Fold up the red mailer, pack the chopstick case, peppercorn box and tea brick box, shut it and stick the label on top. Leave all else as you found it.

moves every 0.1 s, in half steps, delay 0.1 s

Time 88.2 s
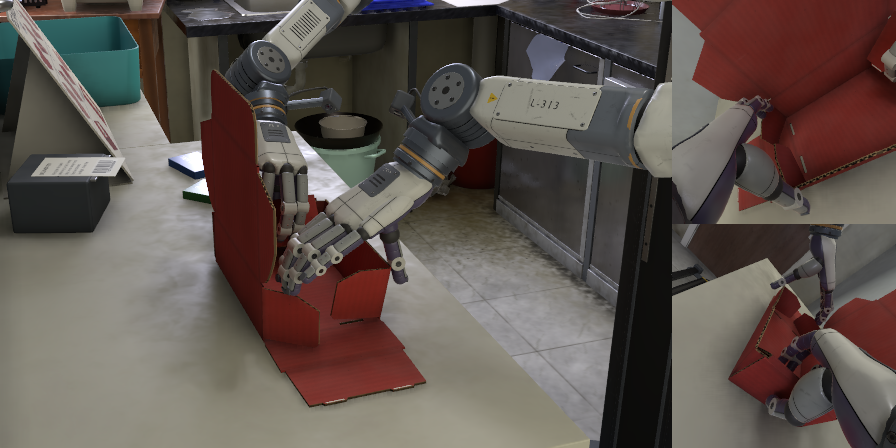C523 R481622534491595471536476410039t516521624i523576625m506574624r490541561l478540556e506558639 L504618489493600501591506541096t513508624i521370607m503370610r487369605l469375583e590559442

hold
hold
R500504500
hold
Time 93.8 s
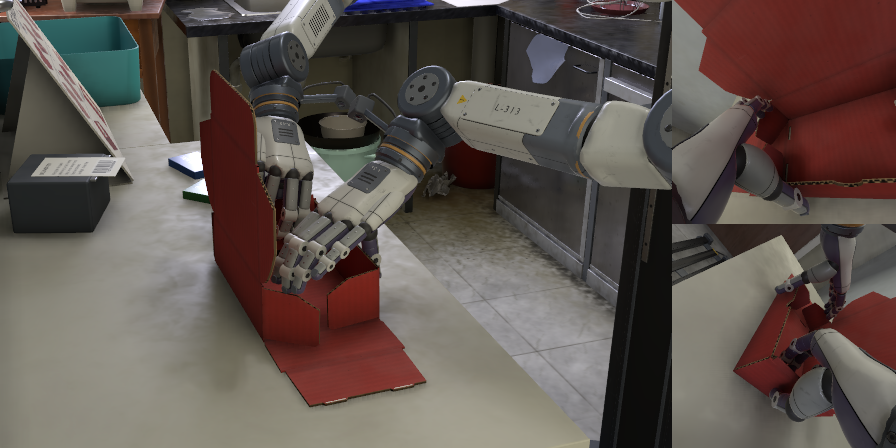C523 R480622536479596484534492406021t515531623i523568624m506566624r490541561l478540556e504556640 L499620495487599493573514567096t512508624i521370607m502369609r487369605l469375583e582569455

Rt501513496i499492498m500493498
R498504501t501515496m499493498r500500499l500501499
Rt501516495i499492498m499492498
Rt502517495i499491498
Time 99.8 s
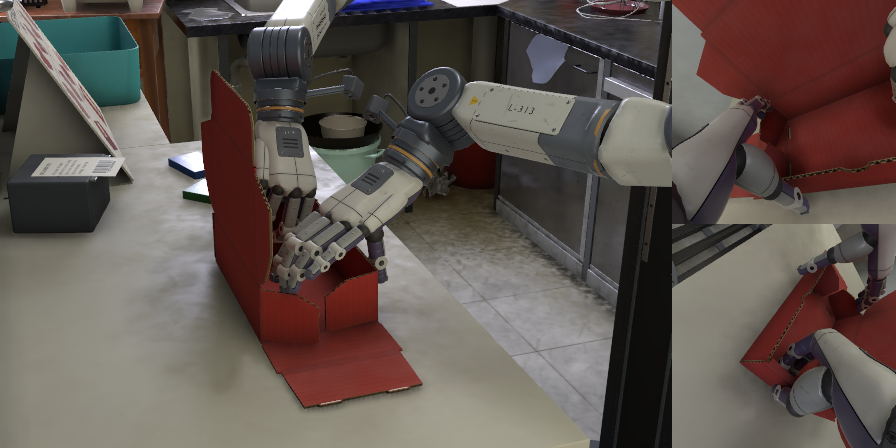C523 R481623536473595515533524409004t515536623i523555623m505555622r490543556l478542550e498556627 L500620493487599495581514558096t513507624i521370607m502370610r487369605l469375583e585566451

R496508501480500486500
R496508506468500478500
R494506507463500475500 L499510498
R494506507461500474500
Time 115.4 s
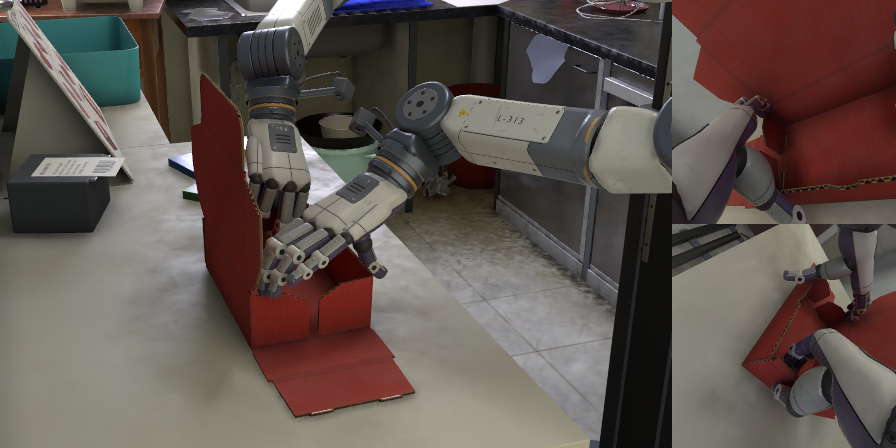C523 R479622533475597504536513407003t516538622i522557623m506556623r490541557l478541552e498555630 L494621491481598490578521559096t515536607i521371607m504370608r487370604l470376584e583568453

R496514501521500505500
R497516503517500505500t501529486m499489494
R495514504511500502500
R495514508498500494500
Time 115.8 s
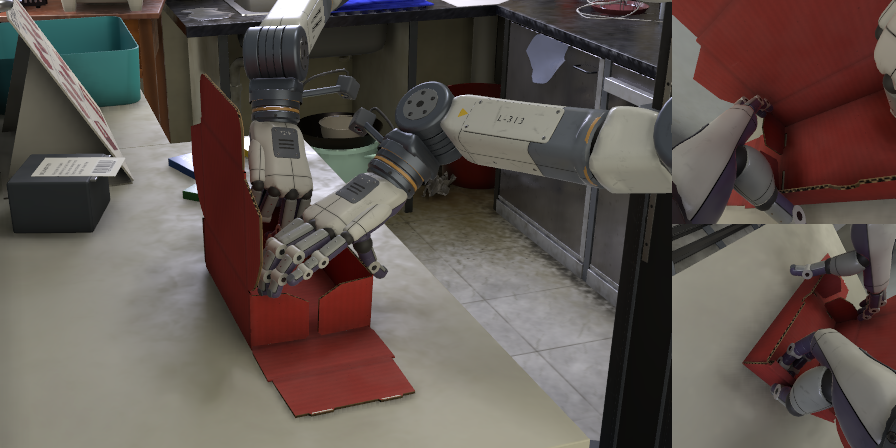C523 R479622533472595515535524409004t516537623i524556623m506555622r490542556l478541551e496556625 L494621491481598491578521558096t515536607i521371607m504370608r487370604l470376584e583568453

R493512511479500484500
R492510514468500476500 Lm500510505
R492508514462500473500
R492508512462500473500
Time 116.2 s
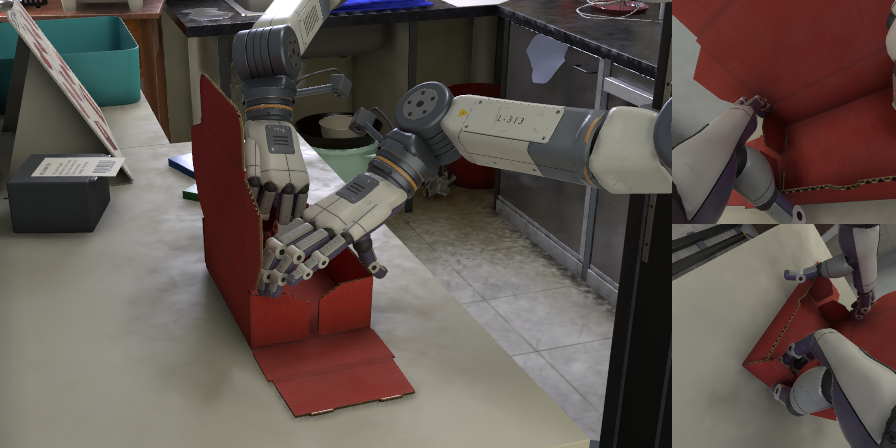C523 R479622533480598504537511408003t516538623i524556624m505556622r490542556l478541551e498555629 L494621491481598491578521559096t515536607i521371607m504370608r487370604l470376584e583568453

R492508512462500473500t500527486
R493508509472500481500
Rt500525488i497485493m500486493 Lm501510506
hold
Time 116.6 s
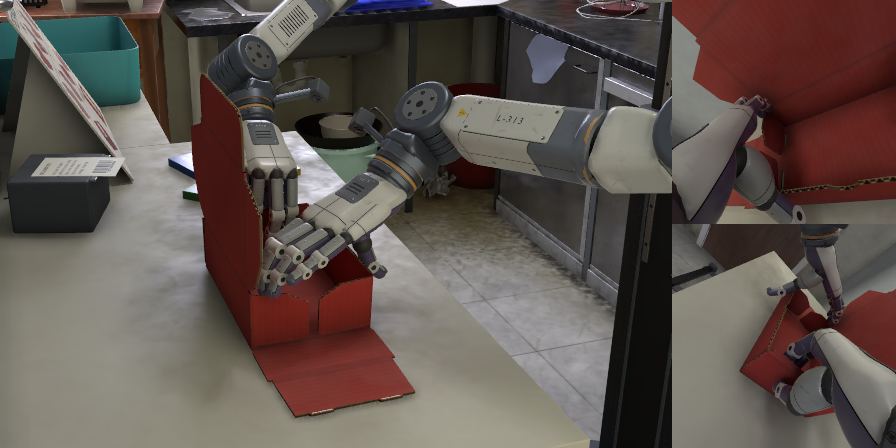C523 R479622534495598482536485408003t515540622i524558625m505558623r490543556l478541551e502557635 L494621491481598491578521558096t515536607i521371607m504370608r487370604l470376584e583568453

R496506501
hold
Rt499520491i497488495m499488495
R498506501502502499500t498515494i498490496m499491496 L498514501
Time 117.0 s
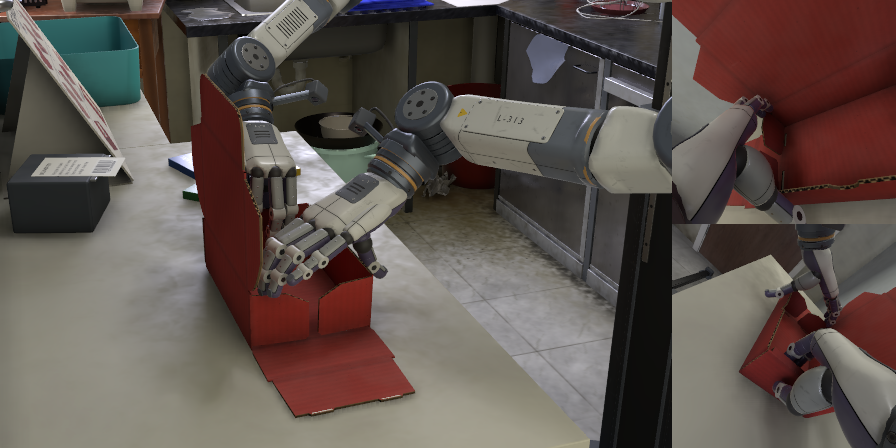C523 R479622534497598478536481409003t515540622i524558625m506558623r490543556l478541551e503558635 L494621491481598491578521558096t515536607i521371607m504369608r487370604l470376584e583568453

R497506499t498511496i498492497m500492497
R499508496502502499500t498508497 L497514497
R499508496501504497500t497506498i499493497 L496514495
R500508496t497506498m499494497 L494516496
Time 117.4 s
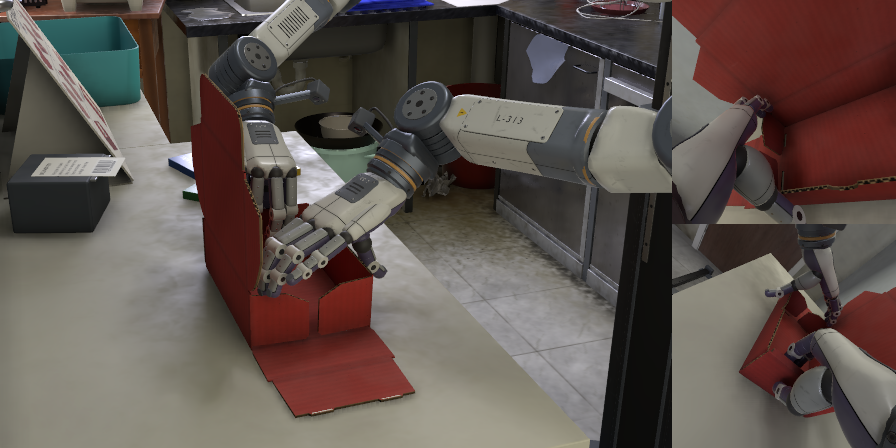C523 R479622534496598479535482408004t514539622i523558625m506558624r490543556l478541551e503557635 L494621491481598490578521559096t515536607i521371607m503370608r487370604l470376584e583568454

R500508494502502499500t498506498i499495498m499495498 L494516496m502509505
Ri499496499
Rt499507498i499497499
Rt499507498m500497499 Lt500500499m502508505
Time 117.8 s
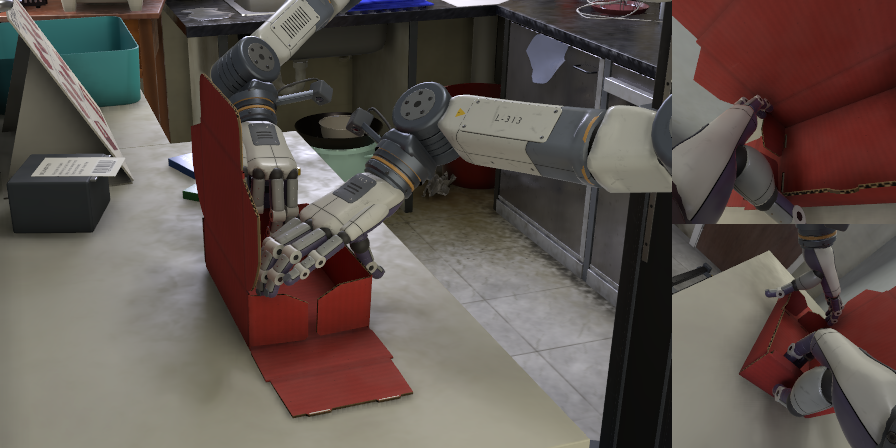C523 R479622533496598480533483407005t513537623i523557624m506557623r490543556l478541551e502557635 L493621491481598490578521558096t515536606i521371607m503371608r487370604l470376584e583568454

hold
Lm502507505
R499504498497500499500t500506498 Lt501500501
R499498498497502499500 Lm502507505
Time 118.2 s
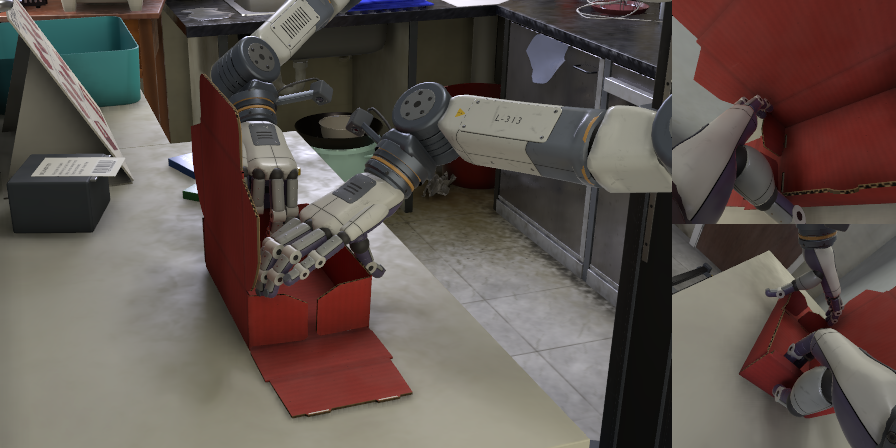C523 R479622533496598480534483407005t513537623i523557624m506557623r490543556l478541551e502557635 L493621491481598490578521559096t515537605i521371607m504371608r487370604l470376584e583568454

R499496498497502499500t500507498m500496498 L499514496505504492500
L499514492505508492500
R499500498 L500514489505512492500t499499500
L500514489506512493500
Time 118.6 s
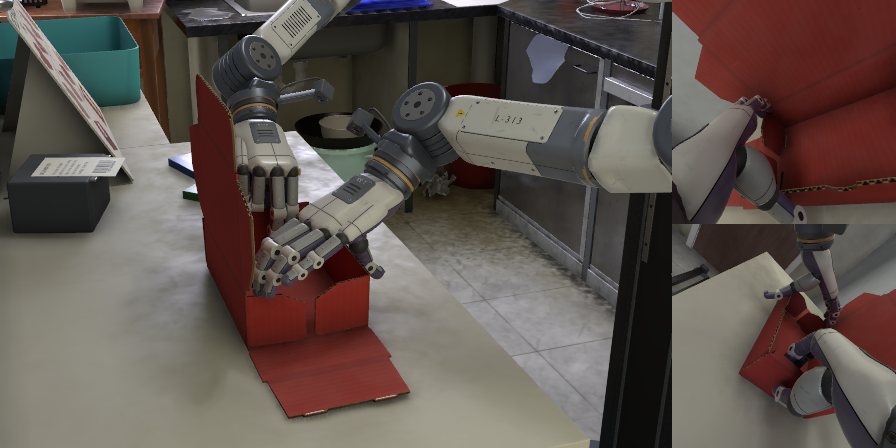C523 R479622533496598479533481407006t513537623i523557624m506557624r490543556l478541551e503557636 L493621490481598491580521557096t516537606i521371607m504370608r487370604l470376584e583567453

L501514491504510494500t499499500
Lm502507504
L499514498505502492500
hold
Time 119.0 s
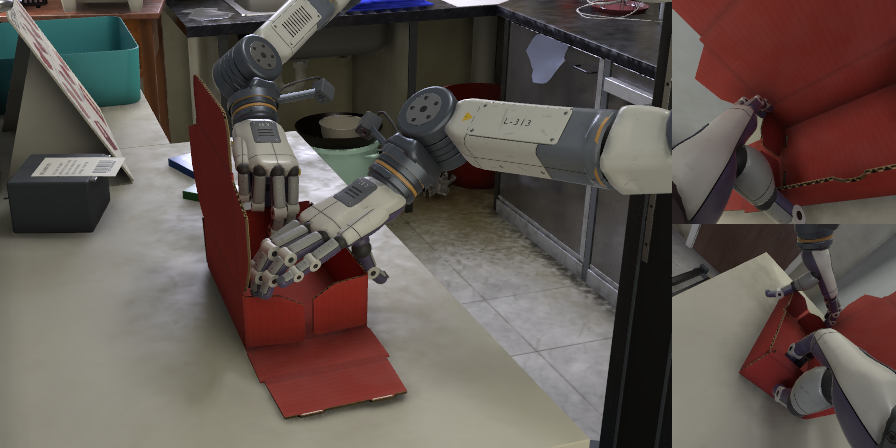C523 R479621533496598479533481407006t513537623i523557624m506557624r490543556l478541551e503557636 L493621489480598492583521552096t515536606i521371607m504370609r487370604l470376584e585566450

Lm501507504
Rt500504499i500497499m500497499
R500502496503502501500t500501500i500499500m500499500 Lt501500500m501506504
R502500493504504505500t500498500i500502500m500502500
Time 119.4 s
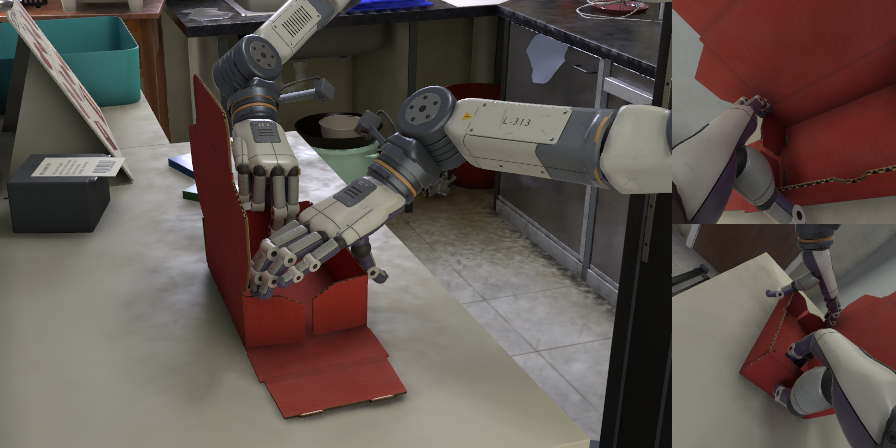C523 R479621533496598479533481407006t513537623i523557624m506557624r490543556l478541551e503557636 L493621489480598492583521552096t515536606i521371607m504370608r487370604l470376584e585566450

R503500490505504507500t500497500i500504500m500504500
R500500489505504507500
hold
R499500496
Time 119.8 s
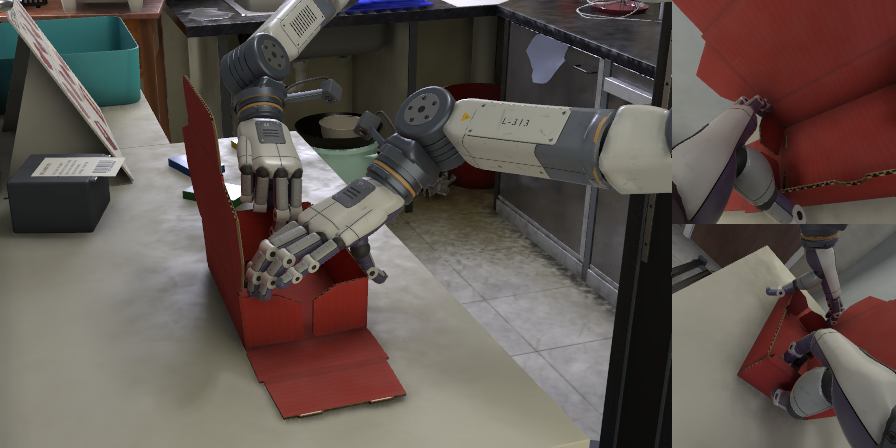C523 R480621532492598482531485406015t513531624i523561624m506561624r490543556l478541551e502557635 L493621489481598492583521552096t515536606i521371607m505368607r487370604l470376584e585566450

Lm500509505
Rt499503499 Lm500510506
Rt501501500i501503501m500500501r500498505l500498504
R499504498503500503500t501500500m500498501r500498510l501498508 L501512502504498494500t500500501m500511506
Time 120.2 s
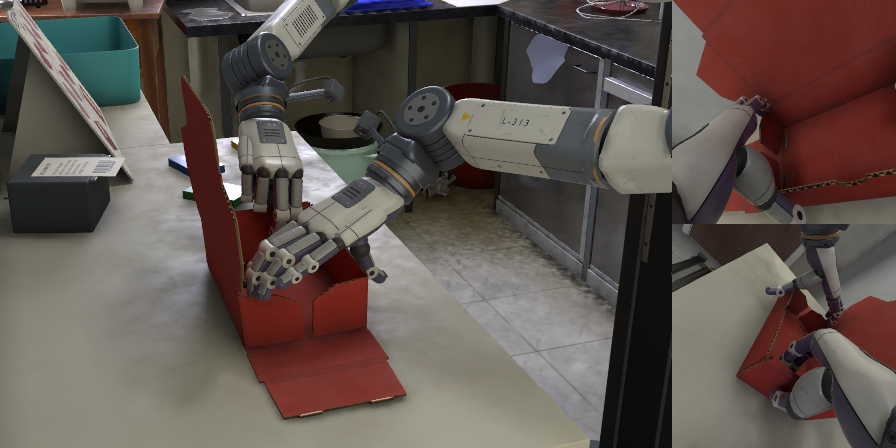C523 R480621532491598482530486406017t513530624i523562624m506562624r490543556l478541551e502557635 L493621489481598492583520552096t515536606i521371607m505368607r487370604l470376584e585566450

R499506498509500507500m500500501r500498509 L499512503504494494500
R499508498512502510500t502510498i499496499m500497499r500500504 L499512503504494492500m500511506
R498508501512502510500t503524492i498489497m499491496r500500498l500500499 L499512503504496492500m500511506
R498508501514500510500t504535484i498483494m499485492l500500497 Lm499512506
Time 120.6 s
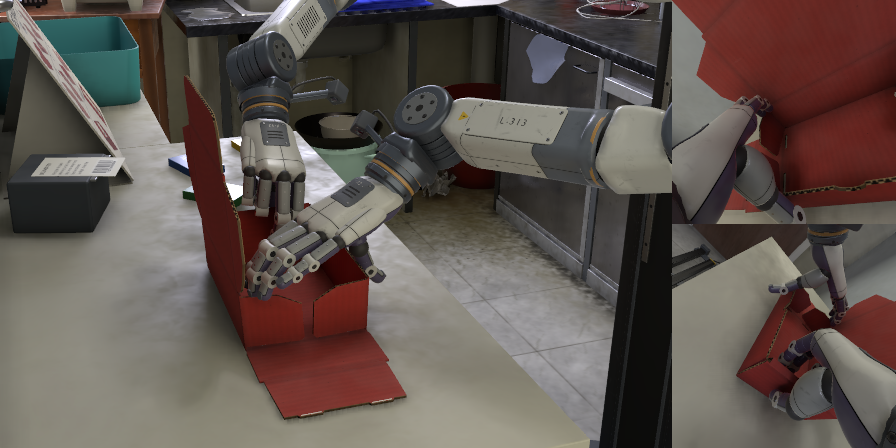C523 R480622531488598486531490405019t514529624i524565625m506562625r490540565l479539559e501556634 L493621489481598492582521554096t515536607i521371607m505368608r487370604l470376584e584567451

R499506496518500508500t504531485r500500497
R500506494520500508500t503528487i498488496m499487494r500500497l501501498 L502514499
R500506494521500505500l501501498 Lt500500499
R500506494521500505500r500500497l501501498 Lm500512506
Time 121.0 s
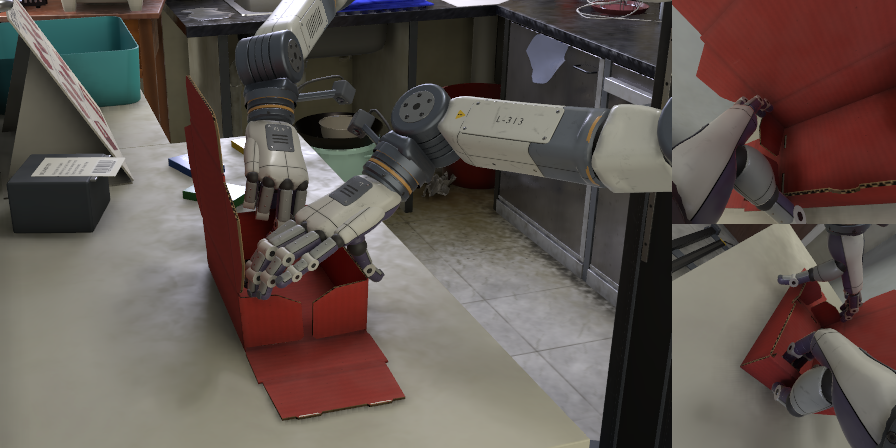C523 R480623532480598498530504405003t515538622i523557623m506557623r490540562l479539556e500556632 L493621489481598492581520555096t515536607i521371607m504369608r487370604l470376584e584567452

R498508494521500505500t503528486m501489494l500500498
R498510494522500507500i499490495r500501497l500500498 Lm500513506
R498512494522500507500
R499512496517500505500t502530485m499490495r500501498l500501498
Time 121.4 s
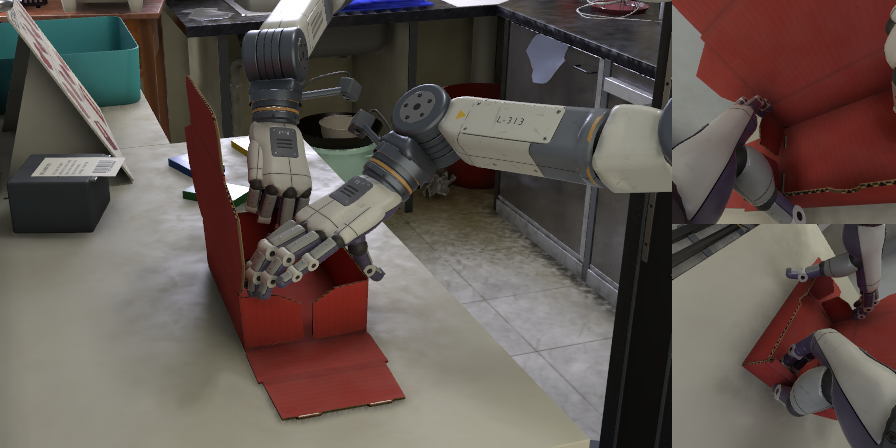C523 R480623532476596512530519406004t515537623i522556623m506555622r490541559l479540553e498557626 L493621489481598491581520555096t515537606i521371607m504369608r487370604l470376584e584567452

R499510498511500502500i499492497m499491496 Lm500513506
R498510501496500495500 Lt500500501
R495508504478500487500r499501499l500501499e508494533
R495506508463500482500 Lt501499501m500514506
